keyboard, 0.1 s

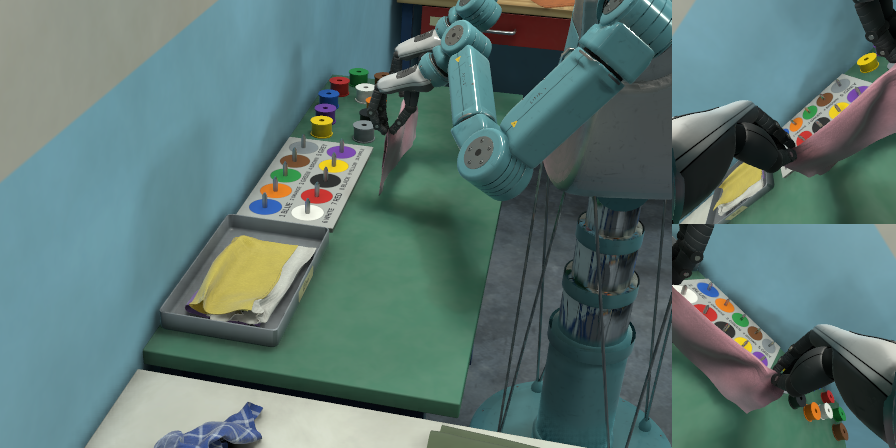R 159 750 1874, -13 99 6, -96 -14 23, 0, tips 15 38 123, 20 52 125, 4 50 124. L 116 750 1690, -14 99 3, 96 14 -22, 0, tips 16 -39 123, 21 -53 126, 4 -54 124. Base. Camera 917, 1 49 87, 100 -2 0

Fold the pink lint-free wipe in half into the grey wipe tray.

B 2 27 0.0
